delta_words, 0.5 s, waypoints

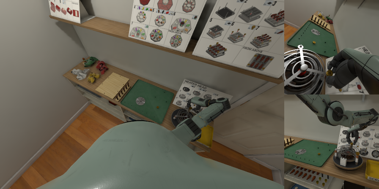R 454 795 392, 0 100 0, -60 0 80, 20, tips 19 34 149, 31 74 150, 8 73 150, -14 52 67. Base. Camera 1807, 0 83 56, 100 0 0

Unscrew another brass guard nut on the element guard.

R left 1 down 1 near 1 cw 39 open 12t501496500i500506500m500509499r500499506 B500500500
